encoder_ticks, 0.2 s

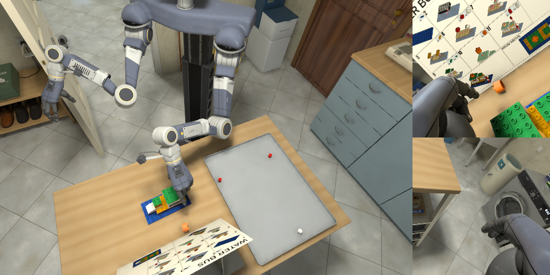R joints -8 64 64 103 -28 -108 -67, 471 -400 1041, 0 0 -100, 100 0 0, 96, tips 15 -12 123, 21 106 124, 4 106 125, -13 107 122, -28 104 102. L joints 10 49 -34 77 -9 -104 62, 604 207 977, 1 2 -100, -67 -74 -2, 66, tips 16 9 124, 15 -102 125, 6 -44 74, -10 -41 64, -22 -40 58. Torso joints 619. Base. Camera 912 404 1845, -55 -18 -82, -36 93 4
1956,2776,2781,3220,1726,815,1286,96,15,-12,123,21,106,124,4,106,125,-13,107,122,-28,104,102,2165,2605,1657,2928,1942,868,2754,66,16,9,124,15,-102,125,6,-44,74,-10,-41,64,-22,-40,58,619,0,0,2048

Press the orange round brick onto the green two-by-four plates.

1956,2776,2781,3220,1726,815,1286,96,15,-12,123,21,106,124,4,106,125,-13,107,122,-28,104,102,2165,2605,1657,2928,1941,868,2754,72,15,13,123,15,-106,124,6,-44,74,-10,-41,65,-22,-40,58,619,0,0,2048
